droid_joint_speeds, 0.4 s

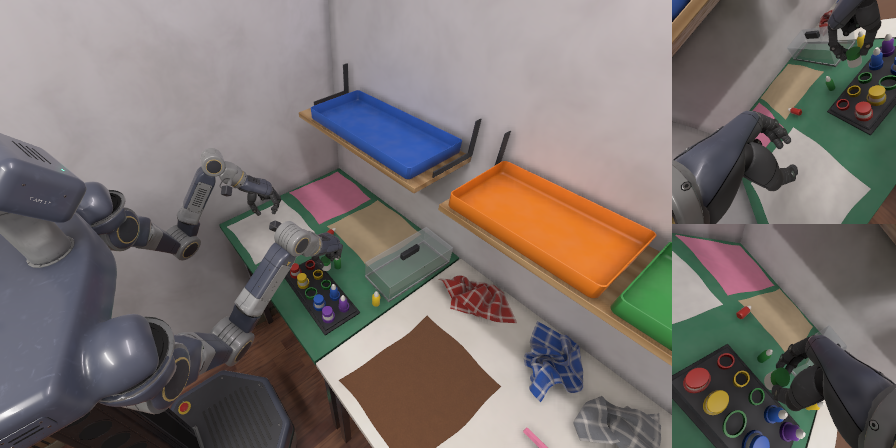R joints -44 40 27 91 -17 -88 -5, 541 8 124, 1 1 -100, 96 29 1, 23, tips 15 28 124, 24 66 125, 6 66 125, -10 42 56, -22 42 51. L joints 45 40 -30 109 41 -105 -11, 480 272 172, -1 0 -100, -94 34 0, 33, tips 15 -22 124, 24 -70 125, 6 -70 125, -10 -40 66, -21 -39 60. Torso joints 521. Base. Camera 233 -584 915, 37 62 -69, 82 -56 -6

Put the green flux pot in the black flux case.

[-0.21, -0.27, -0.03, 0.44, -0.14, -0.18, 0.31, 0.92, 0.000, 0.000, 0.000, 0.000, 0.000, 0.000, 0.000, 0.000, 0.000, 0.000, 0.000, 0.000, 0.000, 0.000, 0.000, 0.00, 0.00, 0.00, 0.00, 0.00, 0.00, 0.00, 0.65, 0.000, 0.000, 0.000, 0.000, 0.000, 0.000, 0.000, 0.000, 0.000, 0.000, 0.000, 0.000, 0.000, 0.000, 0.000, 0.000, 0.000, 0.000, 0.000]
